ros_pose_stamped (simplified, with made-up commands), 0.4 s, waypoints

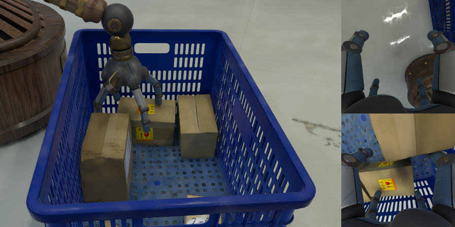R 392 -415 122, 8 -6 -99, -11 99 -7, 175, tips 0 -97 178, 97 0 179, -1 97 179, -97 0 179. L 585 -46 413, 0 0 -100, 0 -100 0, 195, tips 0 110 179, 110 0 179, 0 -110 179, -110 0 179. Camera 111 -1198 734, 38 71 -60, 90 -44 5
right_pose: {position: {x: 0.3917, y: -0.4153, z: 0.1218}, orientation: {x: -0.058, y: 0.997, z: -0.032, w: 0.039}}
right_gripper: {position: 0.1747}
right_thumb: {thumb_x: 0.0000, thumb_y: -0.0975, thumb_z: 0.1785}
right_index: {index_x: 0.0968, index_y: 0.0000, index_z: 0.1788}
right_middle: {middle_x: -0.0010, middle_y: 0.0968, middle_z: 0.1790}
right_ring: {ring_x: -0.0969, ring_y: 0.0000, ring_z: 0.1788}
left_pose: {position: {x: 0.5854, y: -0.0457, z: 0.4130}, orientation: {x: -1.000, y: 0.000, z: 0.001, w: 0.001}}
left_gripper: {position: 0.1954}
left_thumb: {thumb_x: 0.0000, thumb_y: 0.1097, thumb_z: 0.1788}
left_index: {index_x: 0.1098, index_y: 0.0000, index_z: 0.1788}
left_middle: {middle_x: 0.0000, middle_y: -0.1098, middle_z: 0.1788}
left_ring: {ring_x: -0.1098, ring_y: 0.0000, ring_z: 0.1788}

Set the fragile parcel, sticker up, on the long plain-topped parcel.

right_pose: {position: {x: 0.4006, y: -0.4119, z: 0.1299}, orientation: {x: -0.085, y: 0.996, z: -0.023, w: 0.022}}
right_gripper: {position: 0.1767}
right_thumb: {thumb_x: 0.0000, thumb_y: -0.1005, thumb_z: 0.1785}
right_index: {index_x: 0.0998, index_y: 0.0000, index_z: 0.1788}
right_middle: {middle_x: -0.0016, middle_y: 0.0968, middle_z: 0.1801}
right_ring: {ring_x: -0.0999, ring_y: 0.0000, ring_z: 0.1788}
left_pose: {position: {x: 0.5855, y: -0.0455, z: 0.4130}, orientation: {x: -1.000, y: 0.000, z: 0.001, w: 0.000}}
